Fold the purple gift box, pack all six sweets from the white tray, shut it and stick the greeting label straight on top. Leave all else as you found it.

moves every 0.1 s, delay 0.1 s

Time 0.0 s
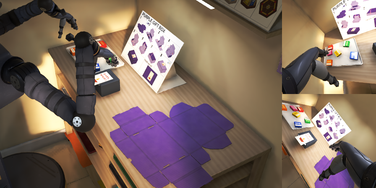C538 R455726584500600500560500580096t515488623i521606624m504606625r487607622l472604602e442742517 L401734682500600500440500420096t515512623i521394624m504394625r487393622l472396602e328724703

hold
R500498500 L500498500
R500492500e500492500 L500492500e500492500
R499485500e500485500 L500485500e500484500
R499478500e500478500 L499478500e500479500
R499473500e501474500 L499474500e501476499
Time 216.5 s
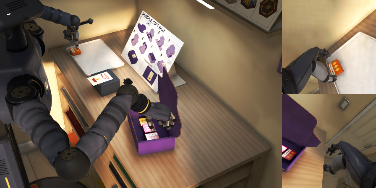C538 R516731497510599503597490522039t515520624i524573625m506574625r490540566l478539560e451692417 L400778726500600500541499409071t515496624i524410626m506410626r490459566l479461559e347690669

hold
hold
L500510499500499500500
L500519498500498500500t500498500i500502500m500502500
L500521498t500494500
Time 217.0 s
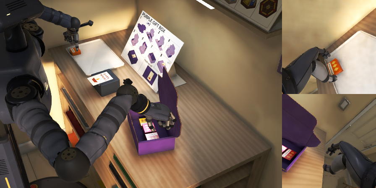C538 R516731496510599503597490522039t515520624i524573625m506574625r490540566l478539560e451692417 L399781725500600500542500409071t515496624i524410626m506410626r490459566l479461559e348690670

L500516500t500496500i500502500m500503500
L500510500t500495500i500504500m500505500
L500505499t500496500i500504500m500505500
Lt500496500i500504500m500505500
L500500500t500496500i500505500m500506500
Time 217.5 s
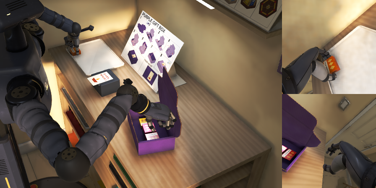C538 R516731497510599503597490522039t515520624i524573625m506574625r490540566l478539560e451692417 L400788725500600500543500410059t515490624i524415626m506416626r490459566l479461559e352691672

Lt500496500m500505500
Lt500496500i500505500m500506500
Lt500501500i500505500m500500499
Lt500499500i500501500m500502499
Lt500492500i499502500m500504499r500500499l500500499
Lt501484498i499504499m500507498r500500497l500500497
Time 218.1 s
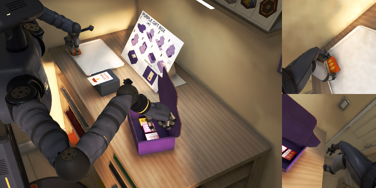C538 R516731497510599503597490522039t515520624i524573625m506574625r490540566l478539560e451692417 L400788725500600500543500410054t515489624i524420626m506420625r490459566l479461559e353691672

Lt501480497i499507499m500509498
Lt501482497r500500497
Lt500482497i499509499m500511498r500500497l501499498
L500498500l501499498
L500488500r500500497l501499498
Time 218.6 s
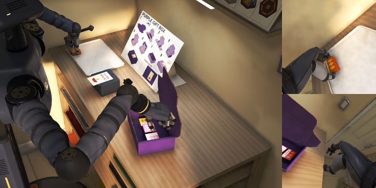C538 R516731497510599503597490522039t515520624i524573625m506574625r490540566l478539560e451692417 L400788725500600500543500410051t515486624i523420625m507421625r490460562l479460556e353692672

L500476499i500509499l500500498
L503463494500501500500r500499497l500500498e480497492
L508457487500503500500e480498491
L517465474500508500500r500499498l500499498e483498492
L525480461500513500500
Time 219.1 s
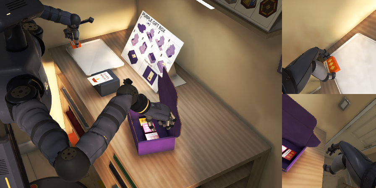C538 R516731497510599503597490522039t515520624i524573625m506574625r490540566l478539560e451692417 L402772721500600500540500408051t515487624i524421625m507421625r490459558l479460553e345690669

L530489455500515501500t501482498r500499498
L530493454500515501500
L530494454499515500500
L530494453499515499500
L530493453499515500500
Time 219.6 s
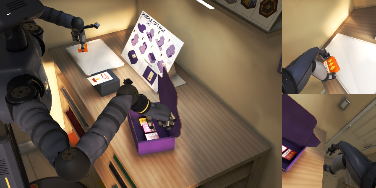C538 R516731497510599503597490522039t515520624i524573625m506574625r490540566l478539560e451692417 L417766697500600500514500401051t515487624i524421625m507421625r490458556l478459551e344689668

L530493454500515500500
L530494454500515500500
L530494454499515500500
L530494454499515500500
L529496454500515500500
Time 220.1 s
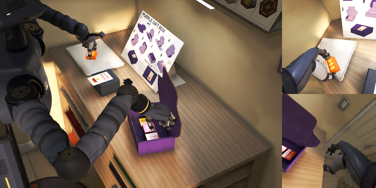C538 R516731497510599503597490522039t515520624i524573625m506574625r490540566l478539560e451692417 L433763673500600500486500401051t515487624i524421625m507421625r490458556l478459551e354691672

L530498454500515500500
L530500453499515500500
L530500453499515500500
L530500453500515500500t502481497m499510498r499499499e550508503
L530500454500515500500
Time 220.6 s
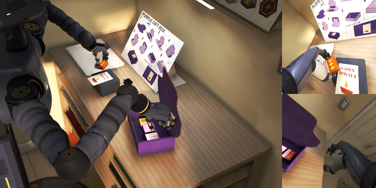C538 R516731497510599503597490522039t515520624i524573625m506574625r490540566l478539560e451692417 L449762647500600500459500409051t515487624i524421625m507421625r490458556l478459551e376697676

L531500454500515500500
L530502453499515500500
L530501454499515500500
L529500454500515500500e550506484
L529500454500515499500
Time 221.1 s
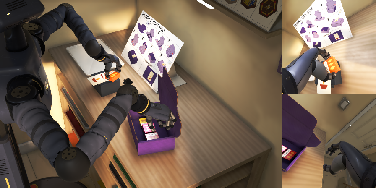C538 R516731497510599503597490522039t515520624i524573625m506574625r490540566l478539560e451692417 L465762623500600500436500423051t516487624i524421625m506421625r490457556l478459551e404702672

L530500453500515499500
L530501453499515500500
L530501454499515500500e540502474
L531500455500515499500e538500472
L532499455500515499500e535502470
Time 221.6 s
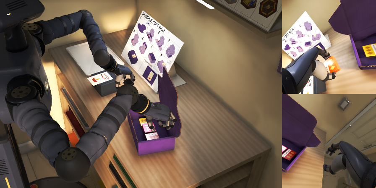C538 R516731497510599503597490522039t515520624i524573625m506574625r490540566l478539560e451692417 L481763598500600500417500444051t516487624i524421625m506421625r490457556l478459551e428705660

L532499455499515500500e532500469
L533500456499515500500
L534500458499515499500
L534503459500514499500
L530508463500513499500e520502471
